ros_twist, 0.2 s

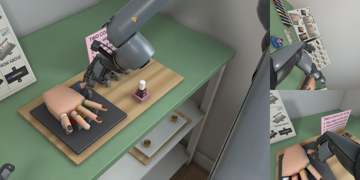R 535 -256 83, 35 43 -83, 56 -81 -18, 2, tips 16 33 123, 25 58 124, 6 45 64, -14 43 56. L 441 168 267, 48 -86 15, -86 -43 28, 96, tips 17 13 122, 29 -106 123, 6 -107 125, -18 -107 121. Base. Camera 133 280 702, 31 -65 -69, -87 -49 8

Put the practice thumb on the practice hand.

right_twist: {linear: {x: 0.018, y: -0.007, z: -0.013}, angular: {x: 0.03, y: 0.16, z: -0.05}}
right_gripper: {position: 0.000}
right_thumb: {thumb_x: 0.000, thumb_y: 0.000, thumb_z: 0.000}
right_index: {index_x: 0.000, index_y: 0.000, index_z: 0.000}
right_middle: {middle_x: 0.000, middle_y: 0.000, middle_z: 0.000}
right_ring: {ring_x: 0.000, ring_y: 0.000, ring_z: 0.000}
left_twist: {linear: {x: 0.000, y: 0.000, z: 0.000}, angular: {x: 0.00, y: 0.00, z: 0.00}}
left_gripper: {position: 0.096}
left_thumb: {thumb_x: 0.000, thumb_y: 0.000, thumb_z: 0.000}
left_index: {index_x: 0.000, index_y: 0.000, index_z: 0.000}
left_middle: {middle_x: 0.000, middle_y: 0.000, middle_z: 0.000}
left_ring: {ring_x: 0.000, ring_y: 0.000, ring_z: 0.000}
cmd_vel: {linear: {x: 0.000, y: 0.000}, angular: {z: 0.00}}
